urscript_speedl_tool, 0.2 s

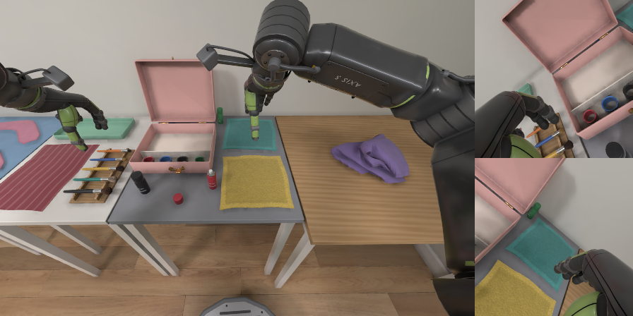R 38 249 387, 0 100 0, -5 0 100, 96, tips 15 -12 123, 21 106 124, 4 106 125, -13 107 122, -28 104 102. L -366 277 366, 0 100 0, 5 0 -100, 72, tips 15 -3 124, 24 -89 125, 6 -91 125, -10 -40 66, -22 -39 60. Base. Head -3 44. Camera 546, 0 70 71, 100 0 0

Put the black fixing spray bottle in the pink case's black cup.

speedl(in_tool([0.000, 0.000, 0.000, 0.00, 0.00, 0.00]), a=5) # right
rq_move(0) # right
set_thumb([0.000, 0.000, 0.000]) # right
set_index([0.000, 0.000, 0.000]) # right
set_middle([0.000, 0.000, 0.000]) # right
set_ring([0.000, 0.000, 0.000]) # right
set_little([0.000, 0.000, 0.000]) # right
speedl(in_tool([0.059, -0.033, 0.251, 0.00, 0.00, 0.00]), a=5) # left
rq_move(71) # left
set_thumb([0.000, 0.021, -0.003]) # left
set_index([0.000, -0.016, 0.000]) # left
set_middle([0.000, 0.001, 0.000]) # left
set_ring([0.000, 0.000, 0.000]) # left
set_little([0.002, 0.000, 0.005]) # left
set_base([0.000, 0.000, 0.00])
set_head([0.00, 0.00])
